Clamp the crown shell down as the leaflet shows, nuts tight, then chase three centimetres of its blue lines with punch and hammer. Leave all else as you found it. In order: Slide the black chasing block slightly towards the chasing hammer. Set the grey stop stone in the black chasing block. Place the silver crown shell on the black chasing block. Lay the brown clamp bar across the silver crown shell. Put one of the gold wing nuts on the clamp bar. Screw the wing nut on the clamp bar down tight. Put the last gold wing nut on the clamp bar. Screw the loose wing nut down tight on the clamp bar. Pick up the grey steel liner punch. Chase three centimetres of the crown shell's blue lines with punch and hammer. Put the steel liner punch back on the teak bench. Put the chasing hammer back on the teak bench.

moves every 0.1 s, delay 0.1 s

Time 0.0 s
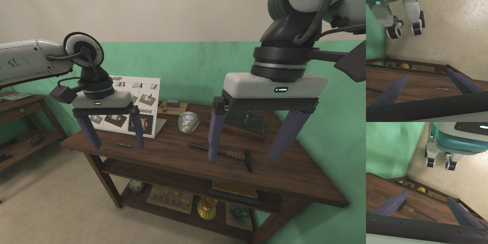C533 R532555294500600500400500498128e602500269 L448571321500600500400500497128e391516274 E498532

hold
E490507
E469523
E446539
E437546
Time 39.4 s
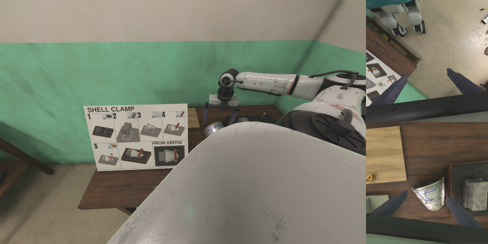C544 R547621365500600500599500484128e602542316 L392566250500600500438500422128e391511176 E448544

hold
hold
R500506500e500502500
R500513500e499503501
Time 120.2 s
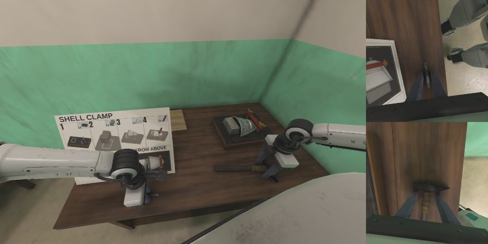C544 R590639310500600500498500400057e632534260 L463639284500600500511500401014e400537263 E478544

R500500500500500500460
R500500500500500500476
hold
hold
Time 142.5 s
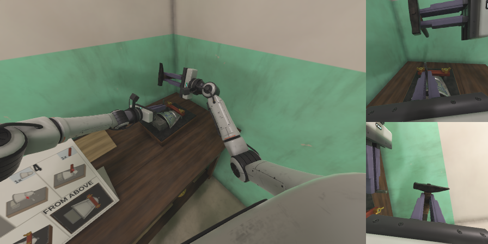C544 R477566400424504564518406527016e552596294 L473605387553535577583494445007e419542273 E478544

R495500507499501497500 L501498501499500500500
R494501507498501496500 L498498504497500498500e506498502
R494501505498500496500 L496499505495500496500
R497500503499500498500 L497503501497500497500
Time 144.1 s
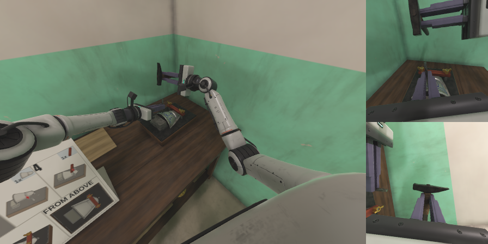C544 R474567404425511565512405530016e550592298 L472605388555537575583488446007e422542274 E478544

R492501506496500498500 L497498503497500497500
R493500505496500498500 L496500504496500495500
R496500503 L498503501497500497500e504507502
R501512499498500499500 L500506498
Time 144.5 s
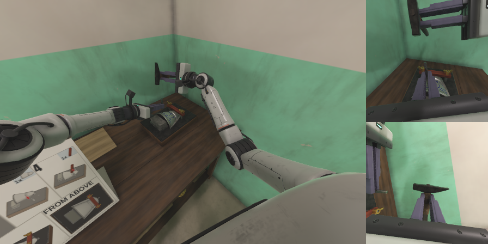C544 R471568406425517564509407536016e548589300 L471605389556538573582482446007e424543274 E478544

R513571492492497493500e513515488
R521612488487495489500e519520484
R505523499498499499500e504505496 L500505499
R482423505508502506500e484485513
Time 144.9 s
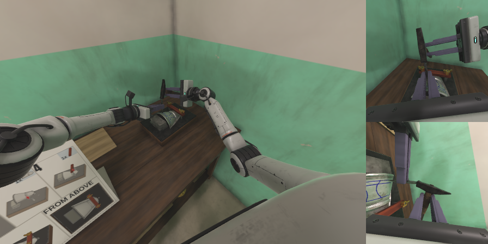C544 R476593405425527560504411545024e552593297 L471605389556537574582481447007e423544274 E478544

R480413505510502506500
R494463502
hold
hold
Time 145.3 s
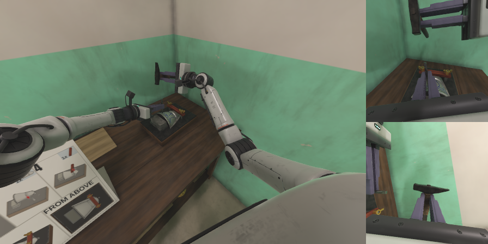C544 R471568406425517564510407536016e547589301 L471605389556537574582481447007e423544274 E478544

R496500502500500498500 L500501500
R494502505499500496500 L500498502498500500500
R493502506499500496500 L497499504497500498500e507504502
R494502505499500497500 L496500504496500496500e508510502
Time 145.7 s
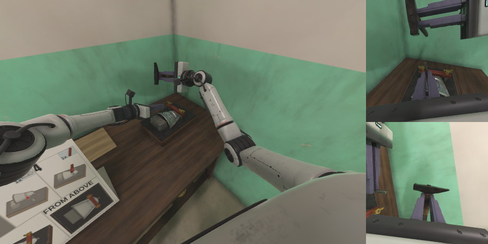C544 R469569408425521563505407537016e547587302 L471605390557539573582480447007e425544274 E478544

R496501502499500498500 L498504500497500497500e504510501
R501511499498499498500 L500506498499500499500e500507500
R516569489492497493500e514517489 Le498504499
R526612483488495489500e522525482 L500504498
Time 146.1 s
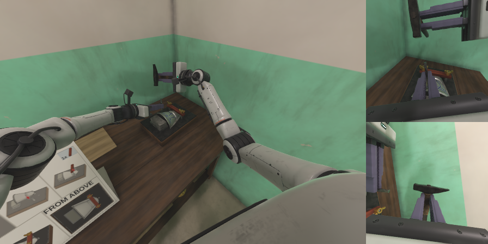C544 R469574408426527561501409541016e546585304 L470606391558538572581475447007e426547275 E478544

R506523497498499499500e505506496
R479426508507502505500e482481515
R476416510510503505500
R492463504
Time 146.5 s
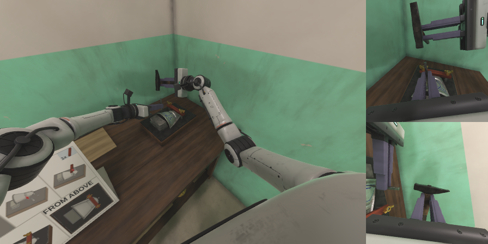C544 R468572409426524563504408539016e547587302 L470606390558538572581475447007e426547274 E478544

hold
hold
L501500500
L501495502
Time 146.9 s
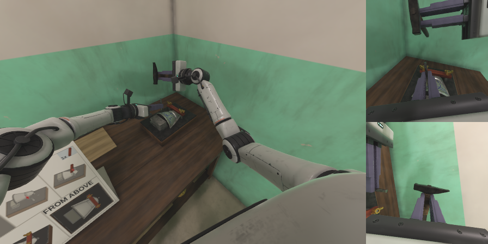C544 R468569409426524563503408539016e545584304 L470606390558538572581475448007e426547274 E478544

L501491504
L500489505
L500493503
hold
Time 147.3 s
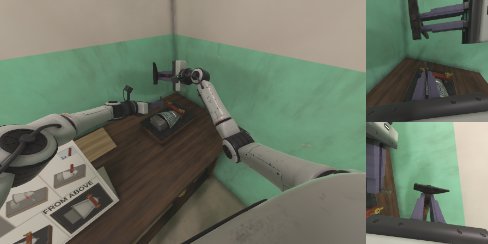C544 R468569409426524563503408539016e545584304 L470602392558539571581475447007e428546275 E478544

hold
R508505490498499497500
R517512481496498493500
R526517474494497490500
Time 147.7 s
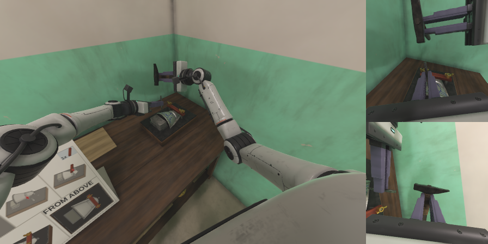C544 R470571406427528562499409541016e547585303 L470602392558539571581475447007e428546275 E478544

R530521469492496488500e524508495 L500499500
R533523466491495486500e525506495
R534523465491496486500e527504496 L500498500
R535524464491496485500e527503496 L500492499
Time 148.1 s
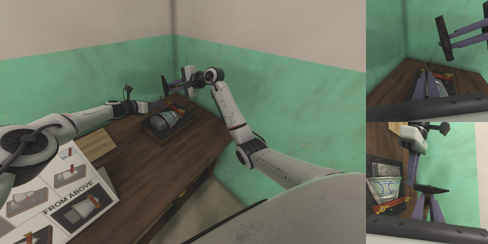C544 R483581392431549553480416551016e557589301 L470602392558539571581475447007e428546275 E478544

R536524463491495485500e526502496 L500485500
R535523464490496486500 L499478500
R533522467491496487500 L500473499e490477498
R528518471492496489500 L501471496e487475497
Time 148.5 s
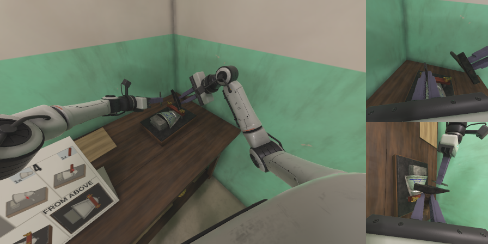C544 R498591377441569541461430560016e569590299 L470595392558539572581475448007e426540275 E478544

R522513477494497491500 L502474491
R513508487497499494500 L504483482499501500500
L507493472499501501500
L509504462499501501500
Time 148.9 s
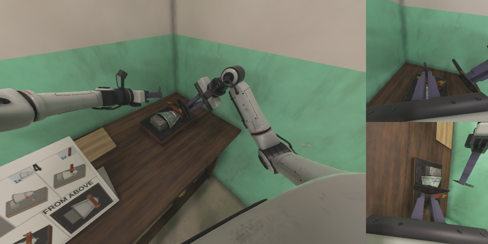C544 R506596369448578534451439563016e575590297 L471585386558540571581475448007e418528272 E478544

L512511454499502501500
L514514450499503501500
L514515450499503502500
L514516450
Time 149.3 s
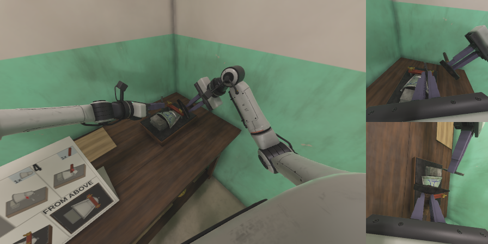C544 R506596369448578534451440563016e575590297 L476590366558542570581477447007e401528264 E478544

L514516449499502501500
L514515450498502501500
L514515450498502502500
L514515450499502502500e487534477
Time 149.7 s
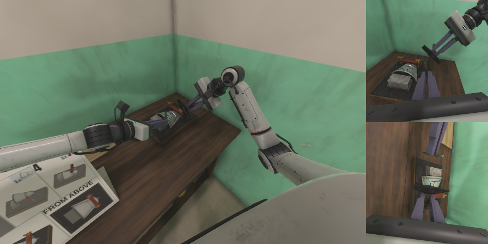C544 R506596369448578534451440563016e575590297 L481597344558545568581478445007e388543253 E478544

L513516451498503504500e490529479
L513517450496506507500e494511488
L512518449493508511500e496489499
L508518450491510515500e500471509
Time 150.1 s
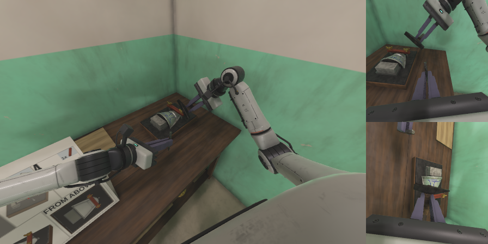C544 R506596369448578534451440563016e575590297 L487604322558553562579483441007e383555244 E478544

L501520451489513518500e504460514
L488521454488514520500e505451513
L476520457488514521500
L465519461488514522500
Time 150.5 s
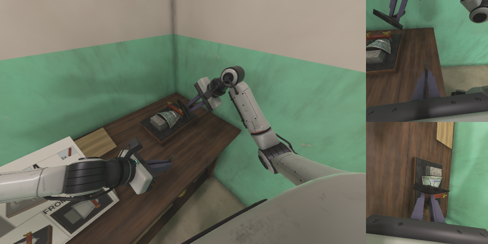C544 R506596369448578534451440563016e575590297 L484612301550576542570494429007e383540248 E478544

L458519464487514522500
L455518466487513521500e507465500
L454517467488513521500
L454515468489513521500
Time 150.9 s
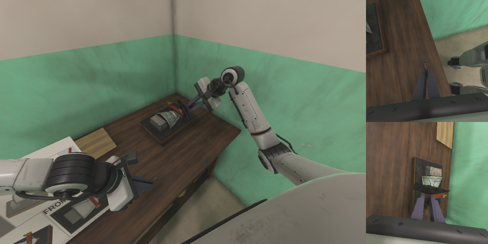C544 R506596369448578534451440563016e575590297 L466620285529594519554501416007e385523248 E478544

L456514469489512520500
L462512474490510517500e504499504
L470509481493508513500e501504502
L483505490496504508500e500502502
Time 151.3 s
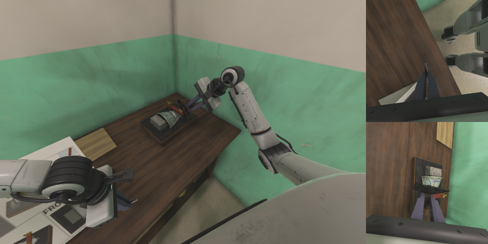C544 R506596369448578534451440563016e575590297 L448626272504600502538500408007e386519248 E478544

Le501500502
L499500501
L499500501500500500500
hold
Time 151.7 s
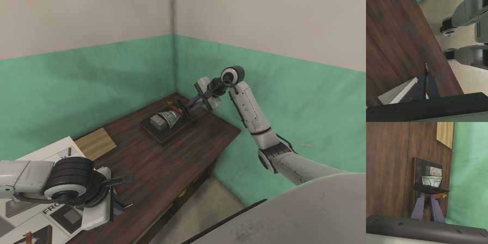C544 R506596369448578534451440563016e575590297 L446627271499600500536500407007e386519248 E478544

hold
hold
Re513492503
Re526482506
Re530477506
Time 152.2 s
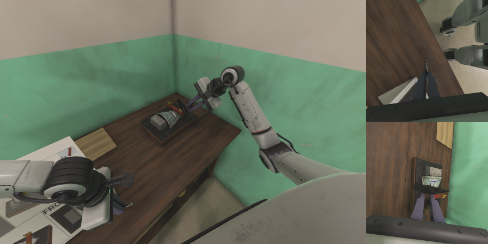C544 R506596369448578534451440563016e577588298 L446627271500600500536500407007e386519248 E478544

Re529475506
Re527473506
Re524472505
R501498500e521472505
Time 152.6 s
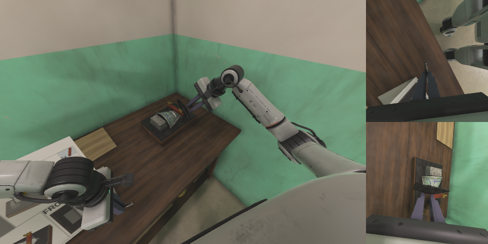C544 R506596369448578534451440563016e590578300 L445627271500600500536500407007e386520248 E478544

Re518472505
Re516472504
Re514473503
Re511474503
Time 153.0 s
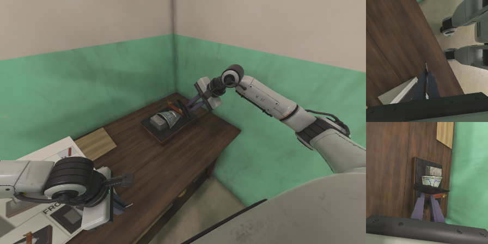C544 R506596369448578534451440563016e598565302 L446627271500600500536500407007e386520248 E478544

Re509475503
Re508476502
Re506477502
hold
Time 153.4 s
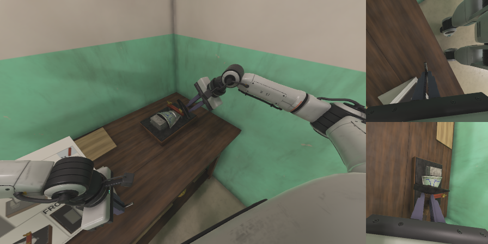C544 R506596369448578534451440563016e602554303 L446627271500600500536500407007e386519248 E478544

hold
hold
hold
B500500504
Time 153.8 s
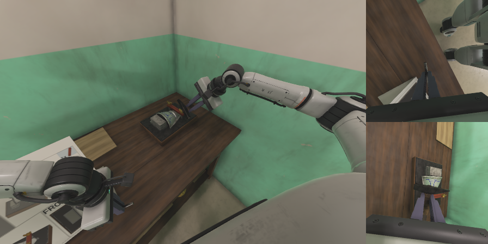C544 R506596369448578534451440563016e603551304 L446627271500600500536500407007e386519248 E478544

B500500516
B500500533
R498499500 B500500548
B500500558
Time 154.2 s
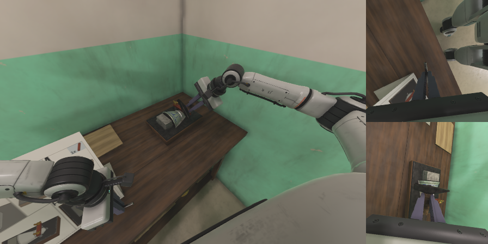C544 R506596369448578534451440563016e605551302 L445627271499600500536500407007e387519250 E478544

L500500499 B500500564
R500499499 B500500564
B500500559
B500500549
